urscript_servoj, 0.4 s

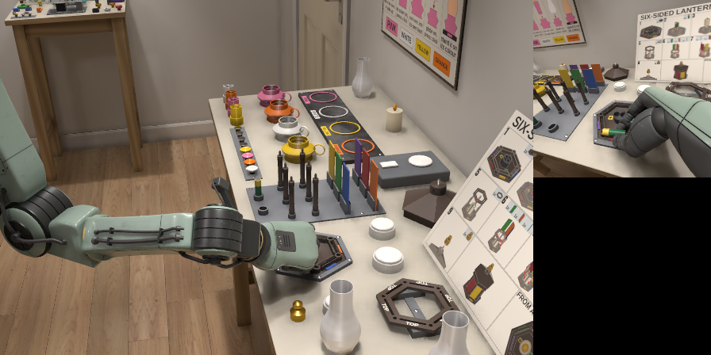R joints 47 12 93 48 -84 -11, 559 -221 877, 20 62 -76, 95 -32 -1, 0, tips 19 41 148, 22 69 150, 8 52 85, -13 48 75. Torso joints 667. Base. Camera 132 -1091 1556, 36 80 -47, 90 -43 -3
servoj([0.8240, 0.2053, 1.6183, 0.8407, -1.4584, -0.1907])
rq_move(255)
set_thumb([0.019, 0.041, 0.148])
set_index([0.022, 0.069, 0.150])
set_middle([0.008, 0.052, 0.085])
set_ring([-0.013, 0.048, 0.075])
set_torso([0.667])
set_base([0.000, 0.000, 0.0000])

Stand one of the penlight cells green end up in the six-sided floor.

servoj([0.7752, 0.1994, 1.7599, 0.7136, -1.4974, -0.1897])
set_thumb([0.021, 0.054, 0.144])
set_index([0.024, 0.056, 0.146])
set_middle([0.008, 0.052, 0.078])
set_ring([-0.013, 0.050, 0.070])
